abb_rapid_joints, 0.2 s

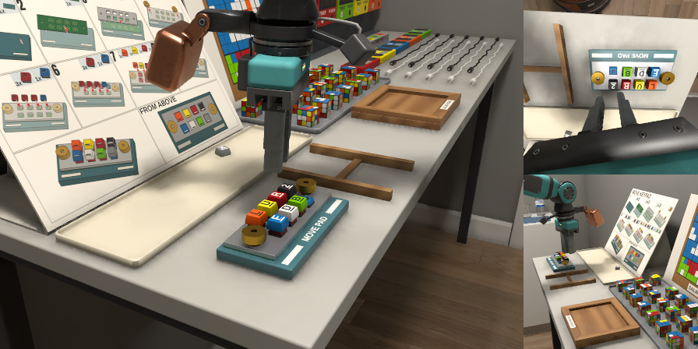R joints -50 3 106 0 69 10, 465 477 71, 3 3 -100, -64 76 0, 24. Camera 20 819 293, 74 -54 -40, -59 -81 -1
MoveAbsJ [-49.8,3.3,105.5,-0.2,68.6,9.7], vmax, fine, tool0;
g_MoveTo 24.0;

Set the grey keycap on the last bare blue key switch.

MoveAbsJ [-43.0,6.1,102.5,2.3,65.3,-19.0], vmax, fine, tool0;
